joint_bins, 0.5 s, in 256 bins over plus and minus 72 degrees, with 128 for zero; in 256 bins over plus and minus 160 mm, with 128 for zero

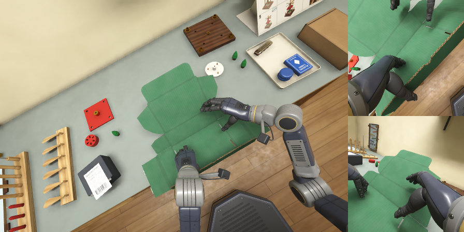R joints 12 35 -8 92 48 -70 -10, 604 -92 889, 25 55 -79, 84 28 46, 96, tips 15 -11 123, 21 106 124, 4 106 125, -13 107 122, -28 104 102. L joints 2 42 -25 98 15 -109 14, 498 69 826, -18 5 -98, -95 27 18, 96, tips 15 8 123, 21 -106 124, 5 -106 124, -13 -107 122, -28 -104 102. Torso joints 441. Base. Camera 446 51 1484, 39 -2 -92, -47 -87 -18

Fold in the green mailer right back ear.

132 128 139 121 122 140 146 254 128 128 128 128 128 128 128 128 128 128 128 128 128 128 128 128 128 128 128 128 128 128 217 128 128 128 128 128 128 128 128 128 128 128 128 128 128 128 128 128 128 128
